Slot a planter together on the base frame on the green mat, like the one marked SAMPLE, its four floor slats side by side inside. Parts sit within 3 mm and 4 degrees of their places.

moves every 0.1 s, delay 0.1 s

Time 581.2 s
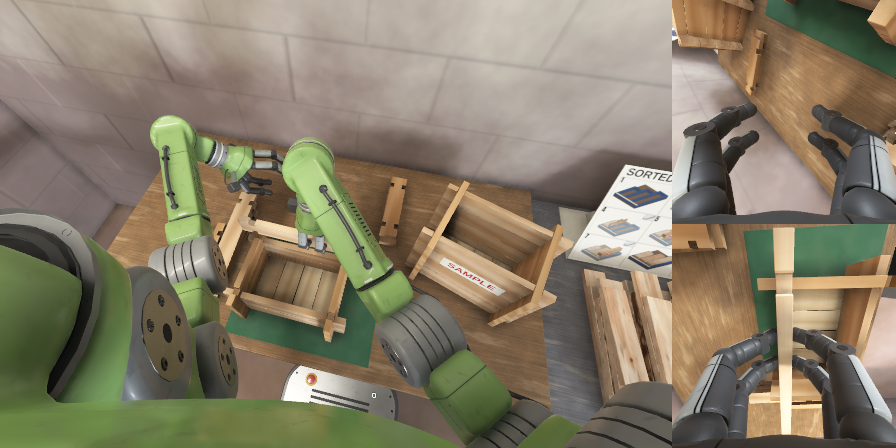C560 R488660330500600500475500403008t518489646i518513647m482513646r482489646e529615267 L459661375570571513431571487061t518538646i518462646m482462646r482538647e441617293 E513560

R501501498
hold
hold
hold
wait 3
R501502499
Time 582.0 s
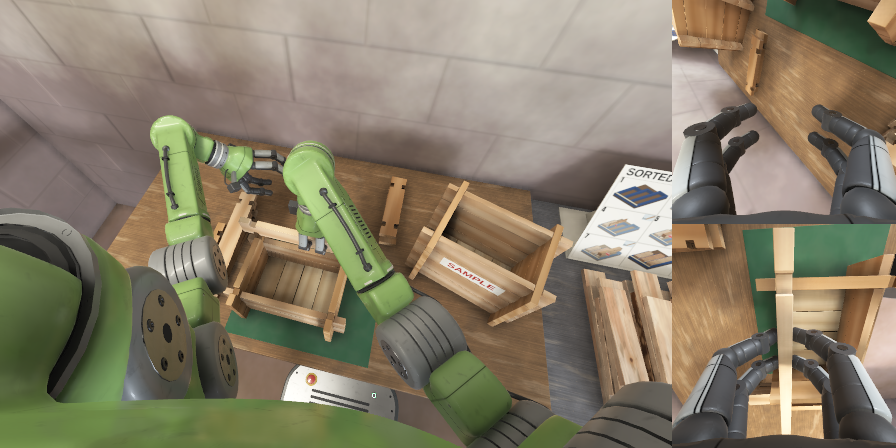C560 R488660330500600500475500403008t518489646i518513647m482513646r482489646e529615267 L459661375570571513431571487061t518538646i518462646m482462646r482538647e441617293 E513560

R501505500500499500500
R502507500
R502507499
R501507499
R500507499
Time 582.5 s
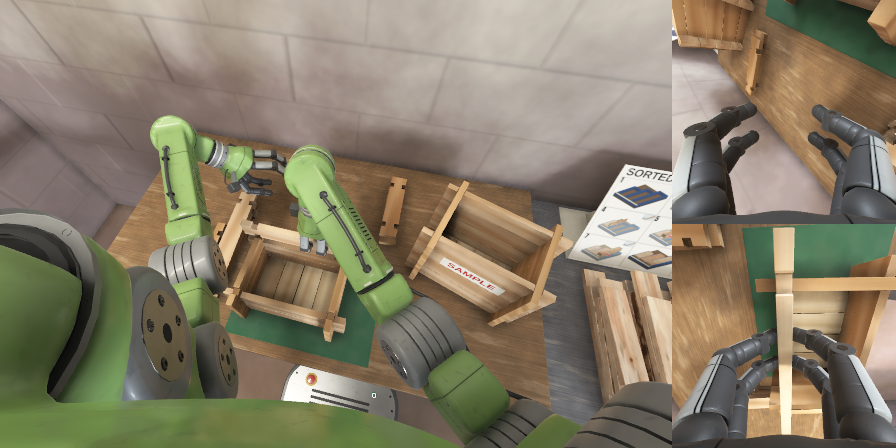C560 R489664331500600499476500403008t518489646i518513647m482513646r482489646e529617267 L459661375570571513431571487061t518538646i518462646m482462646r482538647e441617293 E513560

R500506499
R501505498
R501505498
R501505499t500532480i500454466m500455467r500542470
R501506499
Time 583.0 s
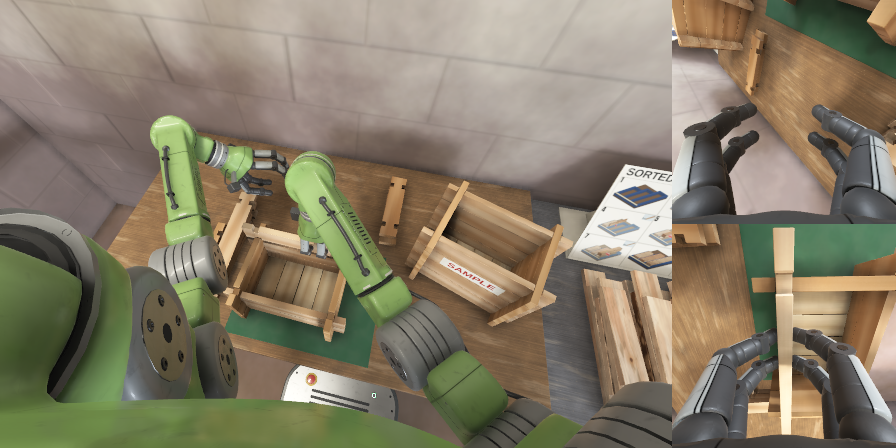C560 R489667331500600499476500403008t518489646i518513647m482513646r482489646e529618267 L459661375570571513431571487061t518538646i518462646m482462646r482538647e441617294 E513560

R501508499
hold
hold
hold
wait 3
R500500499
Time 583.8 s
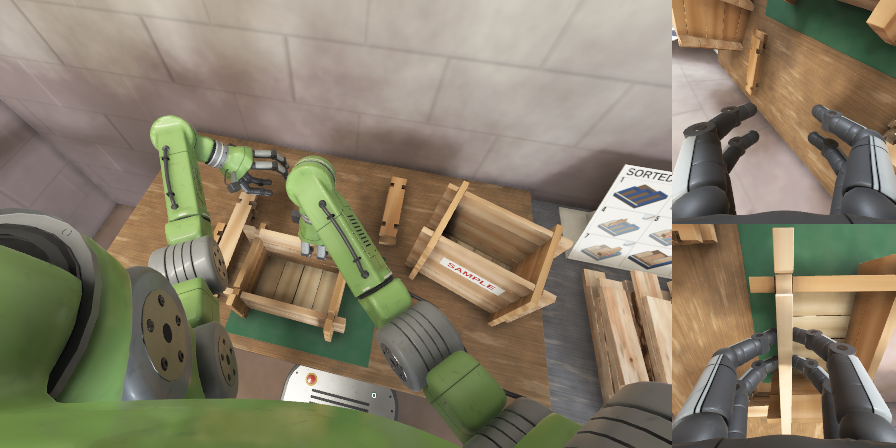C560 R488670331500600500476500403008t518489646i518513647m482513646r482489646e529620266 L459661375570571513431571487061t518538646i518462646m482462646r482538647e441617294 E513560

hold
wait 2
R501499499t500517492i500473486m500474487r500524488 L496501496499502503500
Rt500500501i500499500m500499500r500501500 L490504493499504507500
Rt500499500i500501500m500501500r500499500 L480508490499508514500
R501498499t500499500i500501500m500501500r500499500 L473511486498510519500
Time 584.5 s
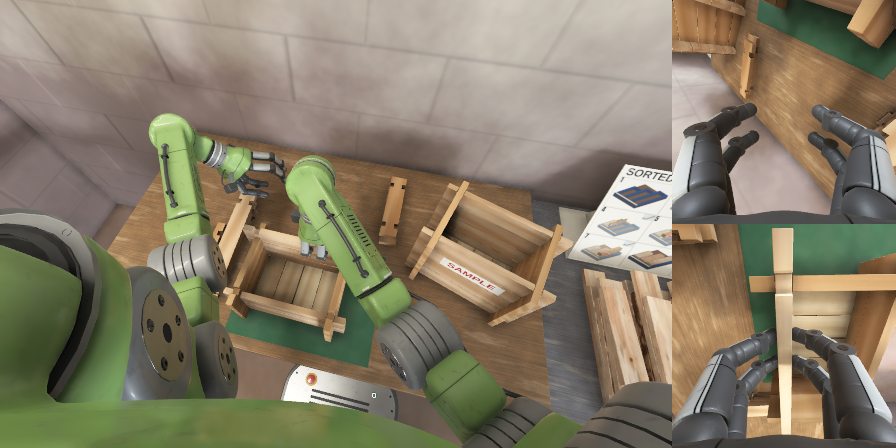C560 R488670331500600500476500403012t518487647i518515647m482515647r482487647e529620267 L455663373563577508423564491061t518538646i518462646m482462646r482538647e441616294 E513560

R501495499t500499499i500501499m500501499r500499499 L469512484498512522500
R501490499t500498499i500502499m500502499r500498499 L469513483499513523500
R501481499500501500500t500491499i500508499m500508499r500492499 L469514483501513524500
R502475499500503500500t500489500i500510500m500511500r500489501 L468515482502513524500
R505476500498508501500i500508500m500508500r500491501 L468515481502512524500
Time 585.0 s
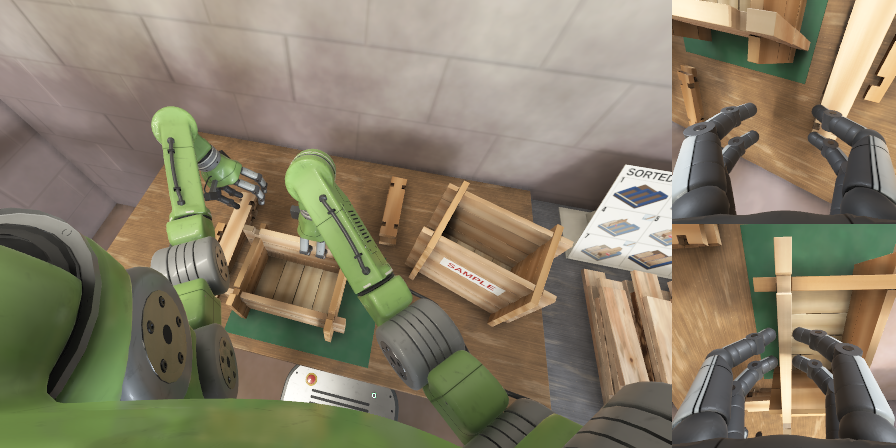C560 R489663331500600500474500403026t518479646i518521646m482521646r482480646e529616267 L437671364529596498405529510061t518538646i518462646m482462646r482538647e442619292 E513560

R508481500495515502500i500504500 L470515482503512523500
R511487501493521502500 L476516485503510519500
R513490502493524503500 L483516490503507514500
R514492503493526504500 L491514494502504508500
R514492502494526505500 L497509497
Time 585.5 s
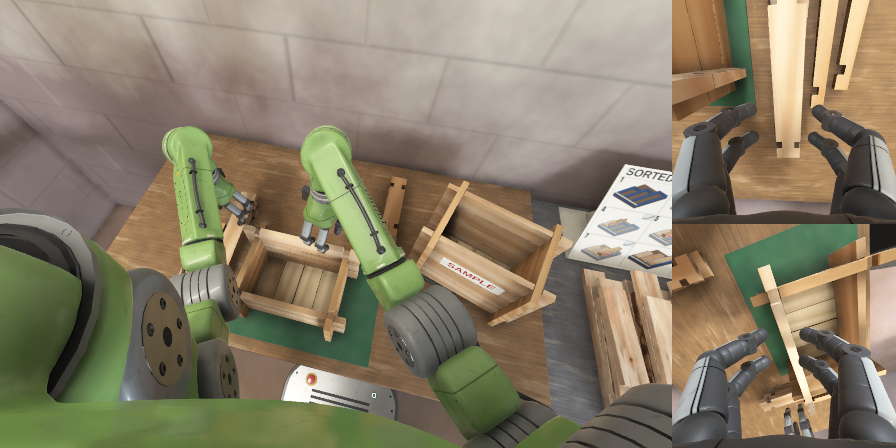C560 R493657332494599491446490417034t518475647i518525646m482525646r482476647e531610270 L425679359502600500403501524061t518538646i518462646m482462646r482538647e445626285 E513560

R514492501494526506500 L500504498
R514492501495526506500 Le499507503
R514492501495526506500
R514492501496526507500
R514492500497526507500
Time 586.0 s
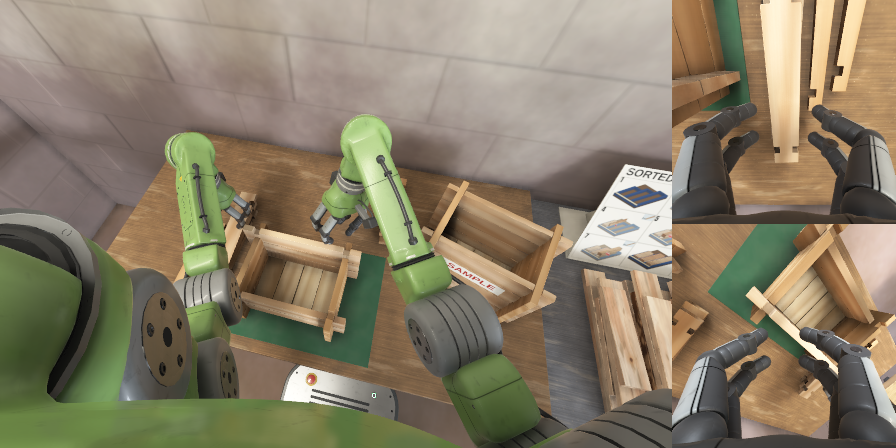C560 R500652333477597488414474456034t518475647i518525646m482525646r482475647e539606268 L425681358500600500403500525061t518538646i518462646m482462646r482538647e446628284 E513560

R513493500497524507500
R510494500498518505500
R507496500499512503500 Le499503503
R503498500500506502500
R501499499
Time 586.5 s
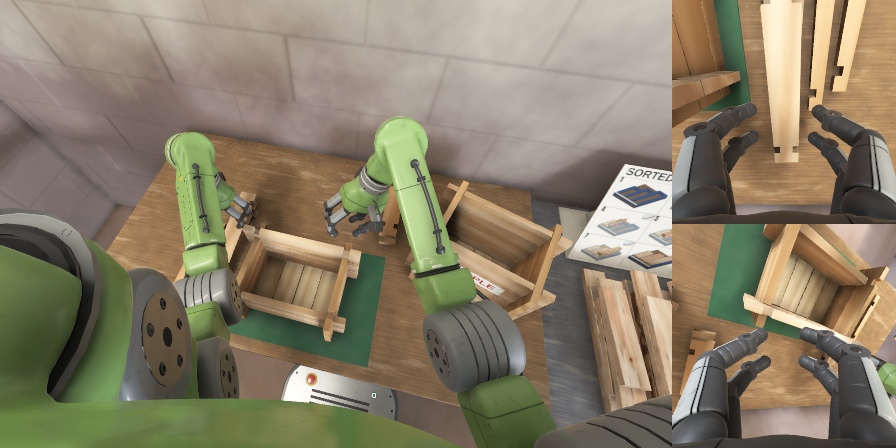C560 R504650334466594494407466484034t518475647i518525646m482525646r482475647e543606264 L425681358500600500403500525061t518538646i518462646m482462646r482538647e445629285 E513560

hold
hold
L501505499500499500500
L501511499500497500500
L500520499500496500500
L500526499500496500500
